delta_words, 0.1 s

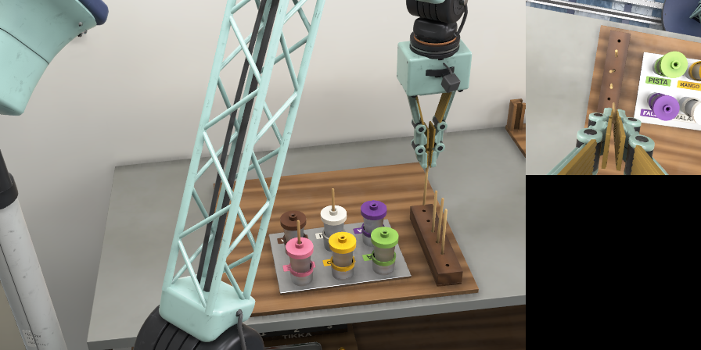R 275 828 1232, 0 100 1, -99 1 -11, 4. Base. Camera 1047, -4 57 82, 100 7 0

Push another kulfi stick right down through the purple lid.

R left 36 up 31 near 4 tipnear 1 close 4 B500500500
